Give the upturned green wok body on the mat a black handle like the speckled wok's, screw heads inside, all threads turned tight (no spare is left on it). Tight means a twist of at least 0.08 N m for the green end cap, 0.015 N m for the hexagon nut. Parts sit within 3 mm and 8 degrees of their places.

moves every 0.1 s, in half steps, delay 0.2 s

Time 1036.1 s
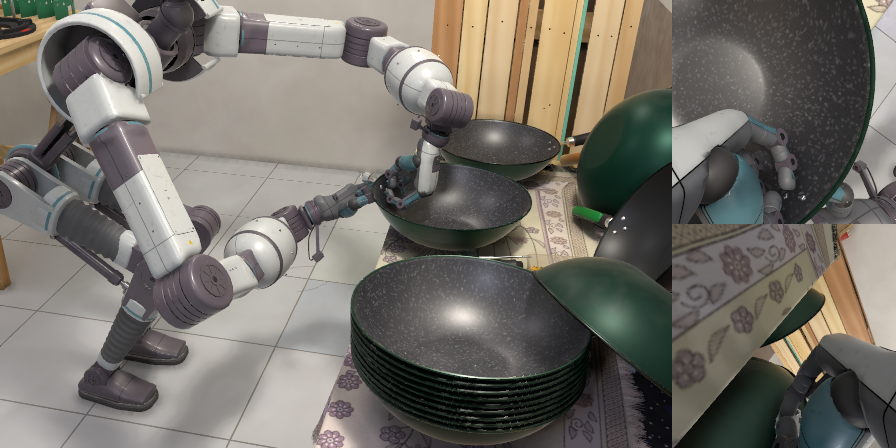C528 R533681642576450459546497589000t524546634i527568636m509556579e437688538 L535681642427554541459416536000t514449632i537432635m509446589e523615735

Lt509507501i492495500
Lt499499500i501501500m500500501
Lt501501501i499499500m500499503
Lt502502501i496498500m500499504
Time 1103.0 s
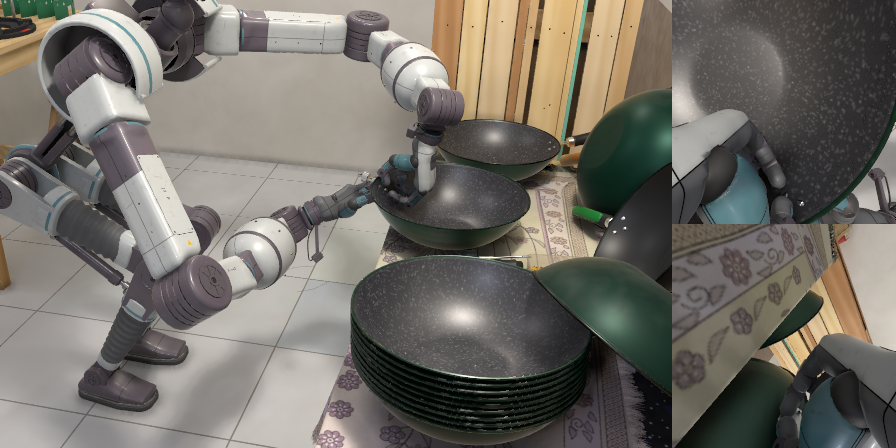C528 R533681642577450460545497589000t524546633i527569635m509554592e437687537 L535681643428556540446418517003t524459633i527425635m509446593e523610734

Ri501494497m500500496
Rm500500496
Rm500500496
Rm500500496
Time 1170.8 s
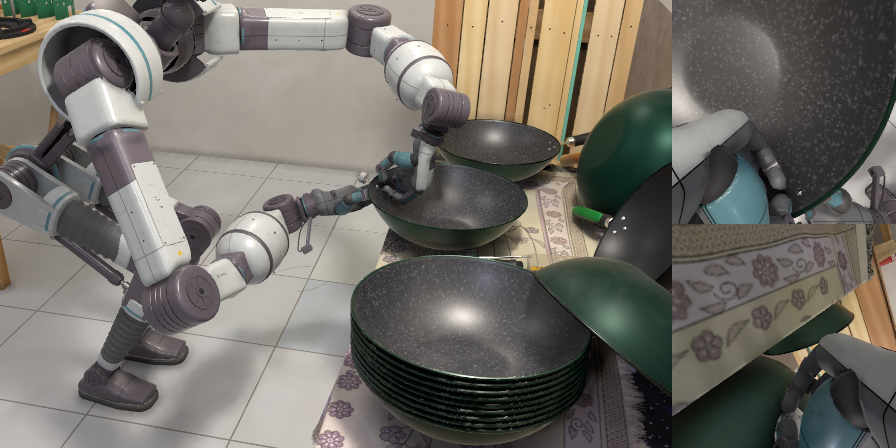C528 R531681641573448456563525574000t524544633i527573635m509554589e430697544 L532678642422547541454412513000t524456633i527427635m508446593e525606731

R500500500476520513500m500500502e511506522
R500500500476518511500
R502500500474518513500
R502500500476518513500t500499501
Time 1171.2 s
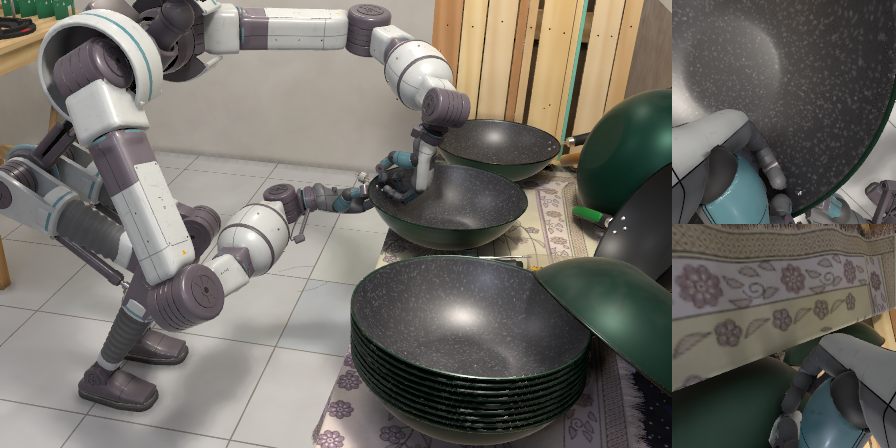C528 R531681641571446455569542560000t524545633i527573635m509554591e431698549 L532678642422547541454412513000t524456633i527427635m508446593e525606731

R500498502485512507500
R500498500495504503500
hold
Rt500498501
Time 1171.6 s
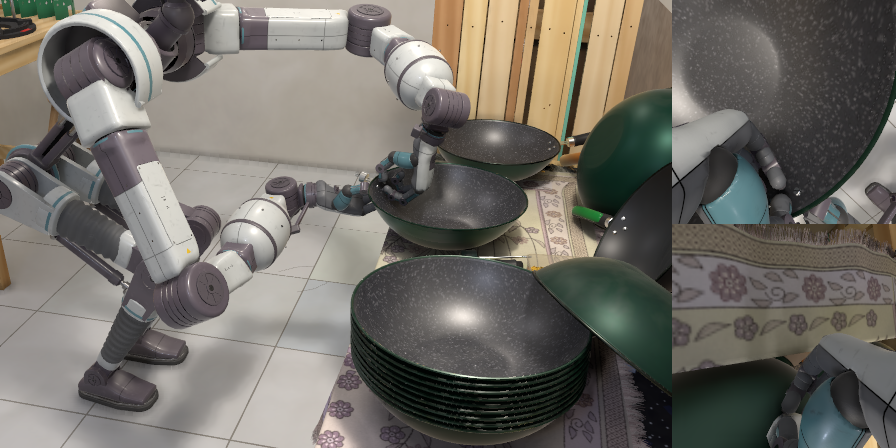C528 R531681641571445456570553548000t524545633i527573635m509554591e433700553 L532678643422547541454412513000t524456633i527427635m508446593e525606731

hold
R502500502t500503500i501496500m499500502
R503500504502502500500t500504500i501495500 L500500502500502500500
Rt500505500i501495500m500500501
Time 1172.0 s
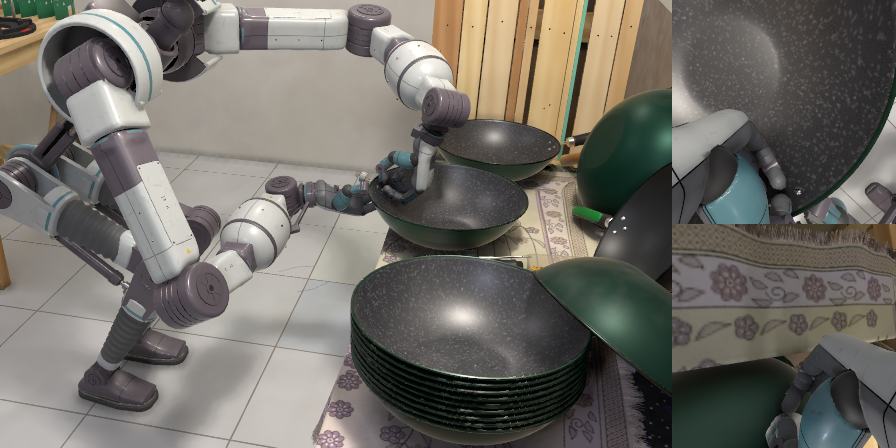C528 R531681641571445456570553548000t524545633i527572636m509554592e433700553 L532678642422547541454412513000t524456633i527427635m508446593e525606731

Rt500499500i500498500 L500500502500502500500
Rt500501498i500498498m500500499 L498502502
Rt500504497i500496497m500500496
R500498500505496497500t501506497i501495497 L496502503
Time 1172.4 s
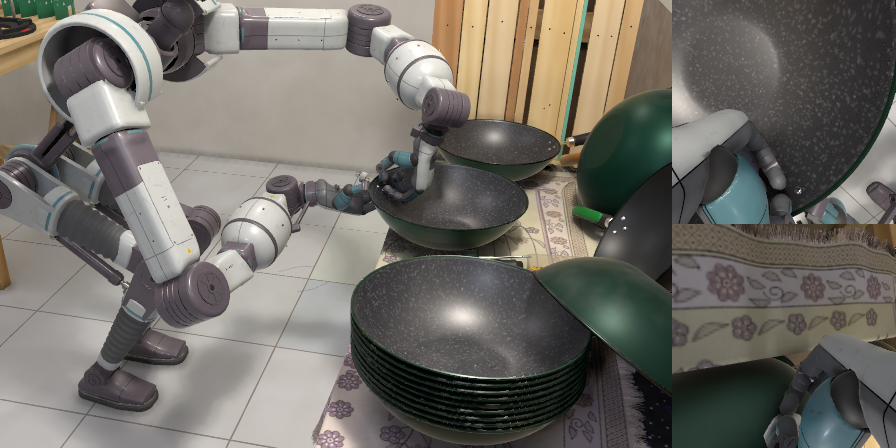C528 R532681642571446455571552548000t524546633i527569636m509554593e433700554 L532678643422547542454412514000t524456633i527427635m508446593e524606731

R500500500516488491500m500500496 Li500500501
R500500500524484487500i501494497m500500496e495492476
R500500500526482487500m500500496
R500500498526480489500m500500496 L498502500
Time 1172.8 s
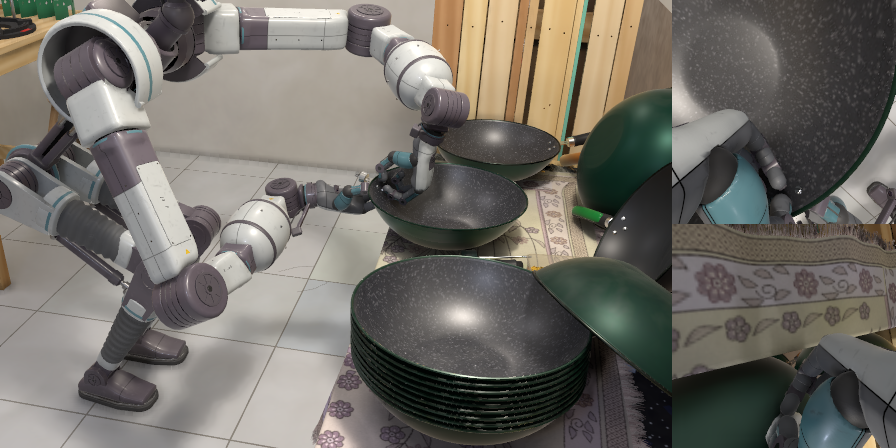C528 R531681642571446454570542558000t524546633i527569635m509554588e432699551 L532678643423548542454412514000t524456633i527428635m508446593e524606731

R500500498526480489500m500500496
R500500498526480487500
R500500498524480487500m500500496 Li499499501
R502502500518484490500e500486480 Li499498501
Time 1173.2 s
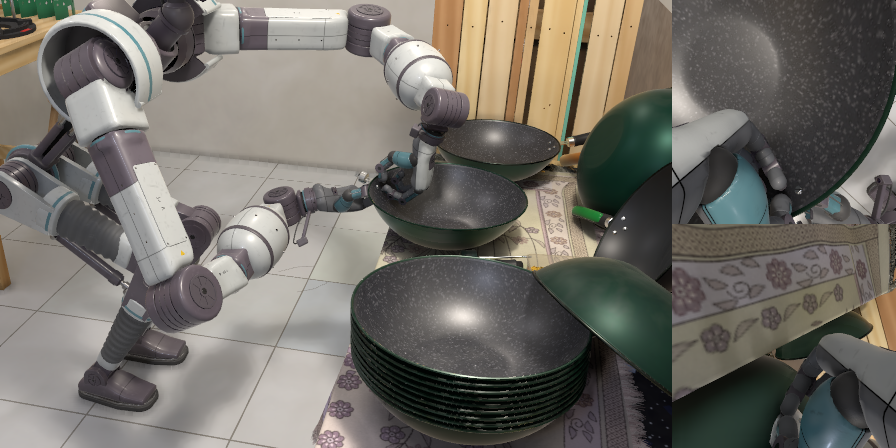C528 R531681642572449454564523574000t524546633i527569635m509554583e429698546 L532678643422548542454412514000t524456633i527428635m508446593e524606731

R502502500
R502502500502496500500m500501498
R502502498500498500500
hold
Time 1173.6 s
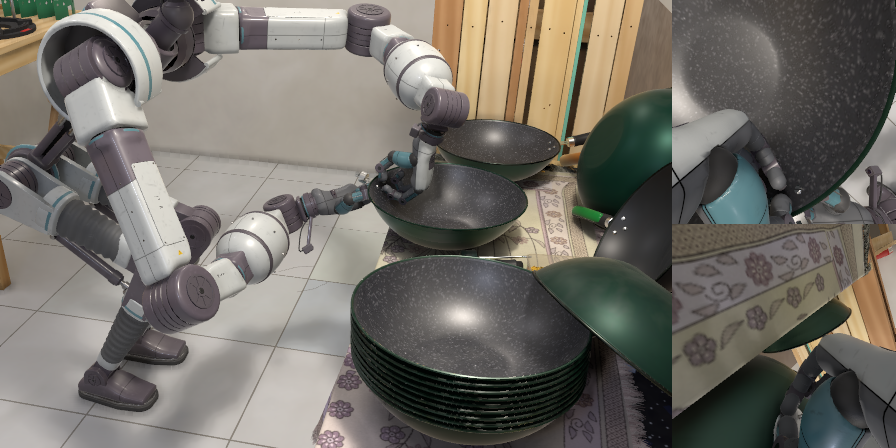C528 R531681642574449455558513580000t524546633i527569636m509555579e429696544 L532678643422548542454412514000t524456633i527427635m508446593e524606731

hold
R502500498509492494500
R500500498520484490500
R500502498526480487500
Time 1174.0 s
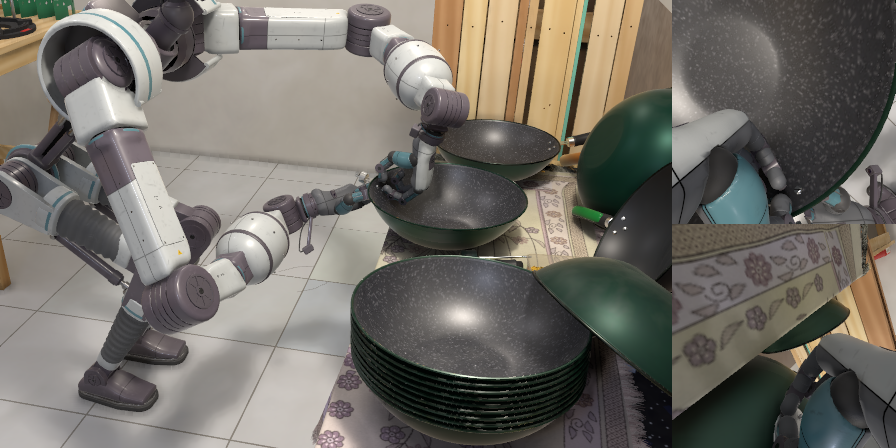C528 R531681642574449455555507583000t524546633i527569636m509555579e429696543 L532678643423548542454412514000t524456633i527428635m508446593e524606731

R502502498526480487500 Li499498501
R502502498524482487500
R502502498524484487500e513490491
R502502498515488491500
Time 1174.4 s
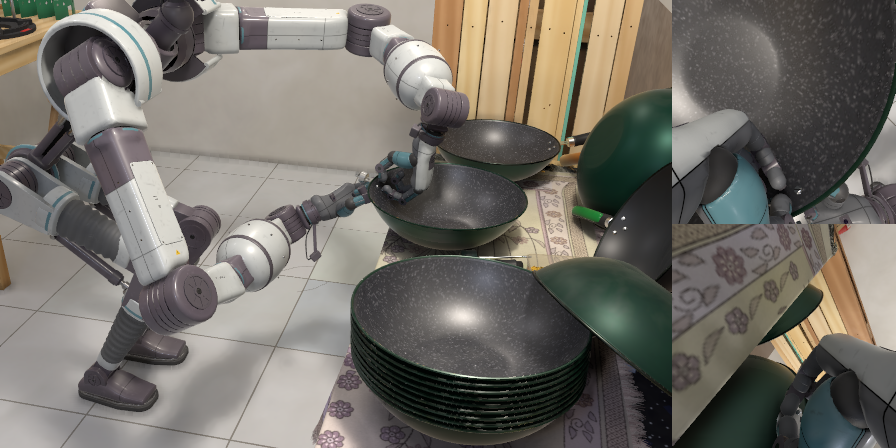C528 R531681642575450456544488589000t524546633i527569636m509555579e429695541 L532678643423548542454412514000t524456633i527427635m508446593e524606731

Li499498502
hold
hold
Rt501503499i501497499 L500500500
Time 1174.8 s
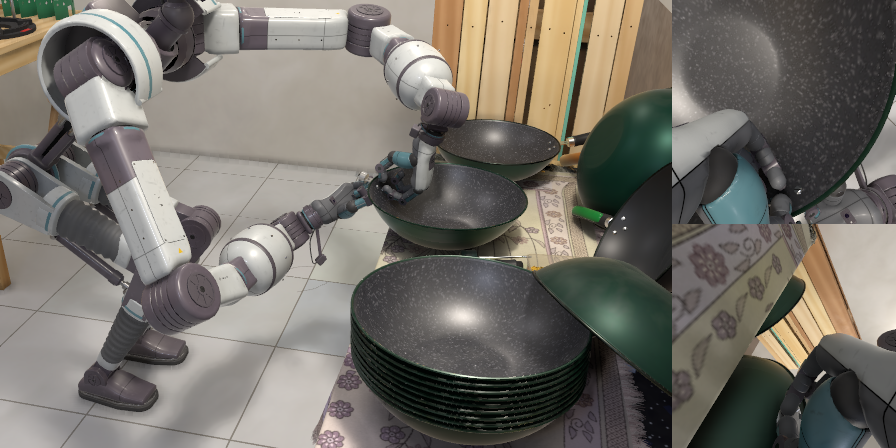C528 R531681642575450457539481590000t524546633i527569636m509555579e430693540 L532678643423548542454412514000t524456633i527427636m508446593e524606731

R502502500498502500500t499500500i500499500 L502500500
R502502500489508506500t500499500i500501500 L506500499
R500500500480516510500 L510502498i500499500
R500498500476520513500t501498500i500502500 L510506498i500500499
R500500502474520513500t500498500i499503500m500500502 L508510498i500501499
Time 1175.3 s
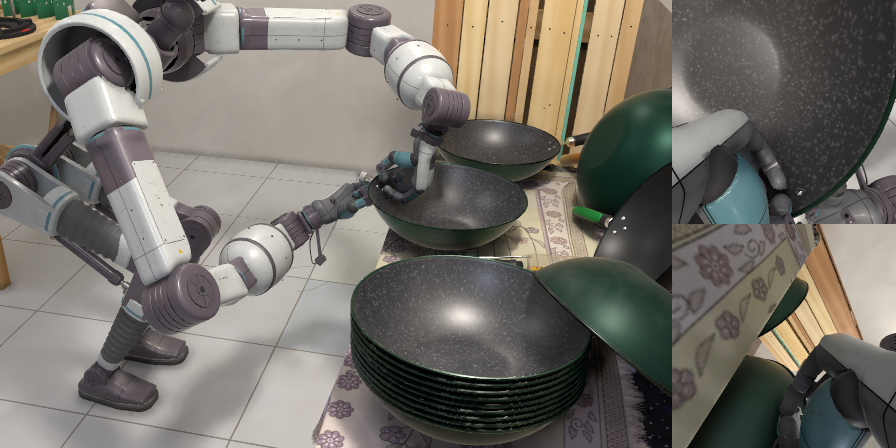C528 R531681641575450457543487589000t524546633i527569636m509555579e429694540 L533678643422547542454412514000t524456633i526426637m508446593e525606730

R500500502474520513500m500499507 Li500501499
R500500502476520513500i500502500m500500507e501510516
R500500502476520513500m500499509
R500500502474520513500m500500507
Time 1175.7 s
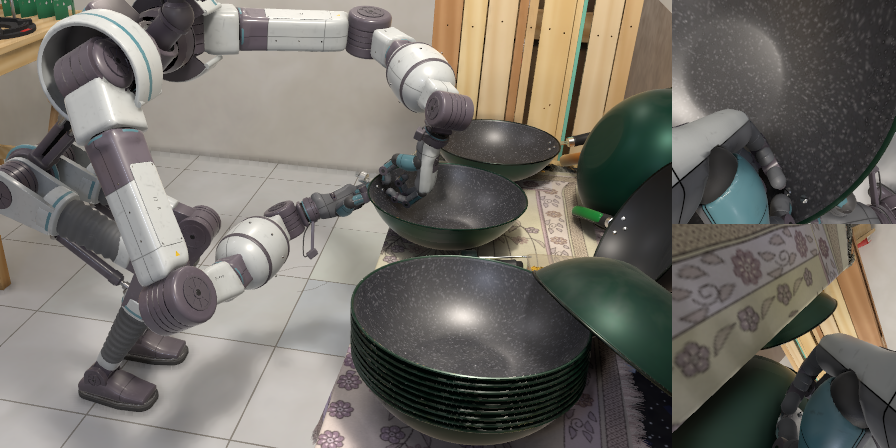C528 R531681641573449455556509582000t524544633i527572636m509555583e428697544 L534679642422547542454412514000t524456633i527426636m508446593e525607729

R500500500474520513500
R502500500476520513500m500500503
R502500500476520513500m500500502e511508526
R500500500474520513500
